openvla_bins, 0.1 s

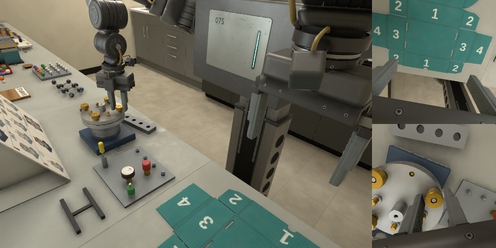R -228 -59 796, -3 84 53, 98 14 -17, 31. L 142 34 314, -3 84 53, -65 -42 63, 110. Base. Camera 517, 3 -84 -53

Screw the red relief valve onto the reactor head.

129 122 125 128 128 128 73 128 128 128 128 128 128 255 128 128 128
